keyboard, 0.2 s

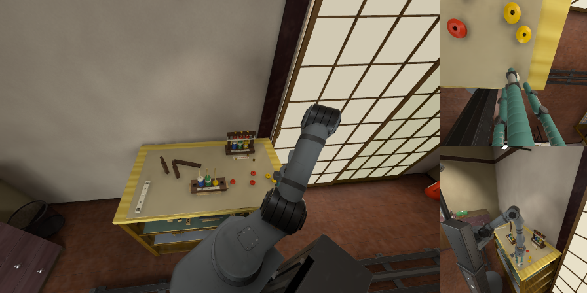R 334 812 454, 0 100 1, 60 -1 80, 48. Base. Camera 866, 0 70 71, 100 0 0

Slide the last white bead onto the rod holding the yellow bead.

> f12
